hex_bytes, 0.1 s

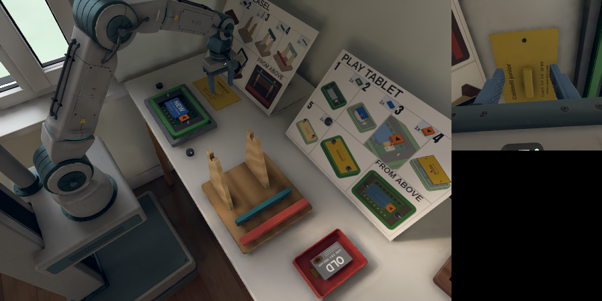R -26 658 777, 0 100 0, -85 0 -53, 64. Camera 1473, -1 80 60, 100 2 0

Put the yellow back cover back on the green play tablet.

7D28018158008008006B8
